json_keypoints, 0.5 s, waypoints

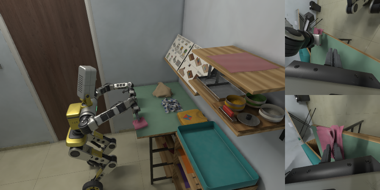R 470 -17 805, 14 -73 -67, -12 66 -74, 11. L 448 207 849, 0 -79 -62, 0 62 -79, 3. Base. Camera 359 -1208 1826, 12 84 -53, 99 -17 -5
{"right": {"points": [452.6, 70.2, 885.8, 471.7, -27.4, 816.8, 467.8, -6.6, 793.5]}, "left": {"points": [448.8, 301.1, 923.1, 448.5, 213.7, 840.1, 448.5, 199.6, 858.2]}, "base": [0.0, 0.0, 0.000]}

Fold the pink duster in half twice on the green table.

{"right": {"points": [453.2, 67.4, 889.2, 472.2, -30.1, 820.1, 468.3, -9.4, 796.9]}, "left": {"points": [448.9, 300.8, 923.0, 448.6, 214.5, 838.6, 448.6, 198.2, 859.5]}, "base": [0.2, 0.0, 0.000]}
